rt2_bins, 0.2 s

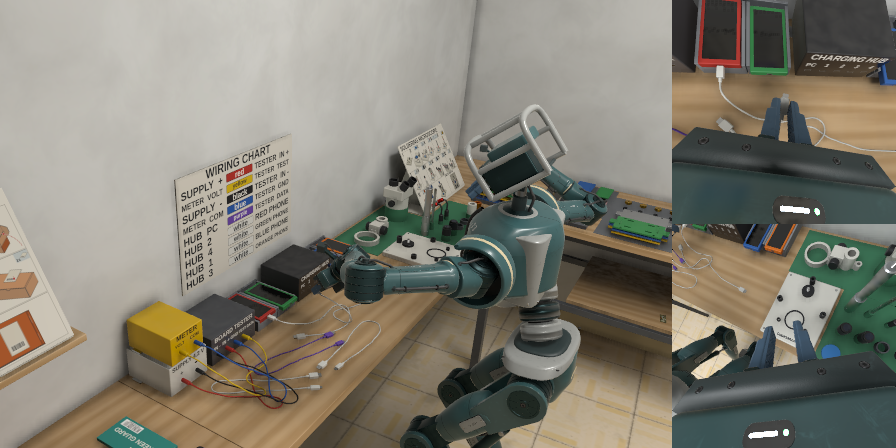R 292 -390 259, 54 39 -74, 59 -81 -1, 26. L 502 221 106, 65 -14 -75, -22 -98 -1, 12. Base. Camera -373 1605 1087, 46 -78 -43, -85 -53 4

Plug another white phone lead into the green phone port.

0 128 128 128 128 128 128 195 144 136 105 128 128 156 255 128 128 128
